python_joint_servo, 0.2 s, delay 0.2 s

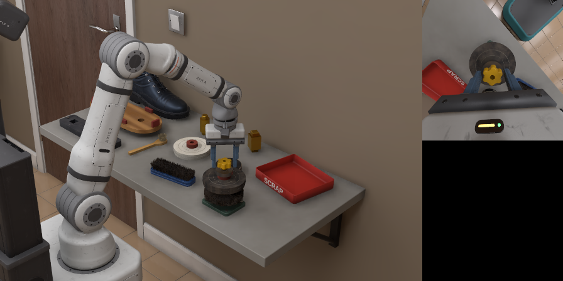R joints 7 16 111 0 53 124, 519 -59 148, -1 0 -100, -75 66 0, 52. Torso joints 418. Base. Camera -727 -1241 1169, 62 62 -48, 71 -71 1
arm.servo_j([0.126, 0.274, 1.940, -0.004, 0.933, 2.163])
arm.gripper.move(0.052)
torso.move(0.418)
base.move(0.000, 0.000, 0.000)

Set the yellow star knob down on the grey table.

arm.servo_j([0.126, 0.272, 1.942, -0.002, 0.931, 2.357])
